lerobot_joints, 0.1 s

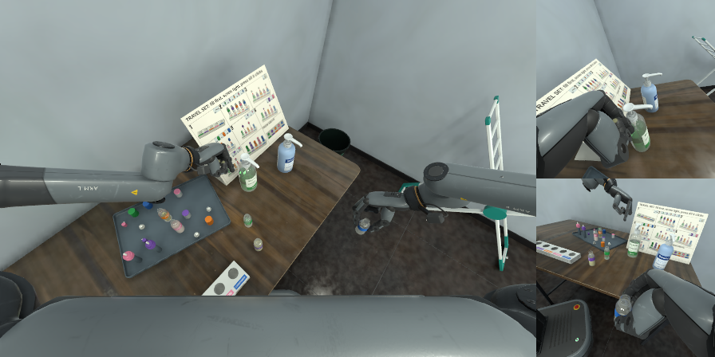R joints 34 97 -71 119 135 -36 -46, 345 -285 133, -38 25 -89, 65 76 -7, 21, tips 17 27 123, 25 65 125, 6 64 124, -14 43 57. L joints 62 80 -101 123 2 -20 109, 498 120 198, -1 -36 -93, -96 28 -9, 0, tips 24 -43 81, 24 -48 124, 6 -44 75, -13 -40 67. Torso joints 736. Base. Head 0 57. Camera 120 0 727, 55 0 -84, 0 -100 0
{"right_j1.pos": 34.1, "right_j2.pos": 97.2, "right_j3.pos": -70.9, "right_j4.pos": 118.9, "right_j5.pos": 134.5, "right_j6.pos": -35.6, "right_j7.pos": -46.5, "right_grip.pos": 22, "right_thumb_x.pos": 16.8, "right_thumb_y.pos": 26.8, "right_thumb_z.pos": 123.4, "right_index_x.pos": 25.2, "right_index_y.pos": 65.4, "right_index_z.pos": 125.1, "right_middle_x.pos": 5.6, "right_middle_y.pos": 63.8, "right_middle_z.pos": 124.4, "right_ring_x.pos": -13.6, "right_ring_y.pos": 43.1, "right_ring_z.pos": 56.5, "left_j1.pos": 61.7, "left_j2.pos": 80.0, "left_j3.pos": -100.5, "left_j4.pos": 123.0, "left_j5.pos": 2.4, "left_j6.pos": -19.8, "left_j7.pos": 108.6, "left_grip.pos": 0, "left_thumb_x.pos": 24.3, "left_thumb_y.pos": -42.9, "left_thumb_z.pos": 80.9, "left_index_x.pos": 23.6, "left_index_y.pos": -48.4, "left_index_z.pos": 124.3, "left_middle_x.pos": 5.6, "left_middle_y.pos": -43.6, "left_middle_z.pos": 75.0, "left_ring_x.pos": -13.1, "left_ring_y.pos": -40.1, "left_ring_z.pos": 66.9, "t1.pos": 735.6, "forward.pos": 0.0, "left.pos": 0.0, "turn_left.pos": 0.0, "pan.pos": -0.1, "tilt.pos": 57.0}

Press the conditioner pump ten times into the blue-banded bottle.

{"right_j1.pos": 41.0, "right_j2.pos": 94.9, "right_j3.pos": -79.2, "right_j4.pos": 122.3, "right_j5.pos": 119.4, "right_j6.pos": -21.7, "right_j7.pos": -23.1, "right_grip.pos": 7, "right_thumb_x.pos": 19.6, "right_thumb_y.pos": 47.1, "right_thumb_z.pos": 117.5, "right_index_x.pos": 24.2, "right_index_y.pos": 53.0, "right_index_z.pos": 121.5, "right_middle_x.pos": 5.6, "right_middle_y.pos": 54.8, "right_middle_z.pos": 120.4, "right_ring_x.pos": -13.4, "right_ring_y.pos": 42.3, "right_ring_z.pos": 56.3, "left_j1.pos": 72.1, "left_j2.pos": 74.6, "left_j3.pos": -105.5, "left_j4.pos": 119.3, "left_j5.pos": 9.3, "left_j6.pos": -16.8, "left_j7.pos": 100.9, "left_grip.pos": 0, "left_thumb_x.pos": 24.3, "left_thumb_y.pos": -43.6, "left_thumb_z.pos": 80.0, "left_index_x.pos": 23.6, "left_index_y.pos": -47.3, "left_index_z.pos": 124.2, "left_middle_x.pos": 5.6, "left_middle_y.pos": -43.4, "left_middle_z.pos": 74.6, "left_ring_x.pos": -13.0, "left_ring_y.pos": -40.1, "left_ring_z.pos": 67.1, "t1.pos": 736.1, "forward.pos": 0.0, "left.pos": 0.0, "turn_left.pos": 0.0, "pan.pos": -0.1, "tilt.pos": 56.9}
